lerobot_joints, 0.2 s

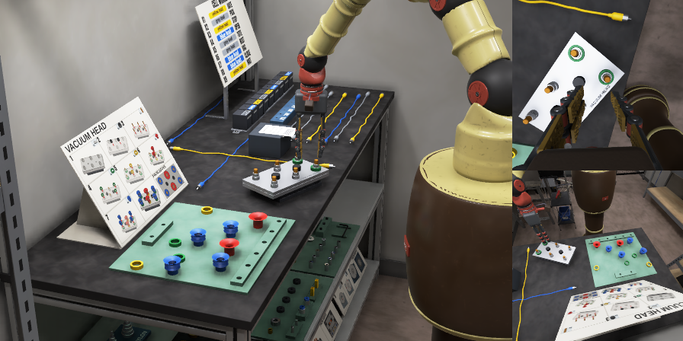R joints 57 40 31 69 0 39 37, 399 -568 119, 1 -1 -100, -100 8 -1, 45. Torso joints 414. Camera 510 1630 1006, 2 -92 -40, -100 -2 -1
{"j1.pos": 57.0, "j2.pos": 40.3, "j3.pos": 30.8, "j4.pos": 68.6, "j5.pos": 0.1, "j6.pos": 39.5, "j7.pos": 37.2, "grip.pos": 34, "t1.pos": 413.7}

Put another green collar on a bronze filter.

{"j1.pos": 52.3, "j2.pos": 38.7, "j3.pos": 31.4, "j4.pos": 70.2, "j5.pos": 0.0, "j6.pos": 39.5, "j7.pos": 36.0, "grip.pos": 35, "t1.pos": 413.6}
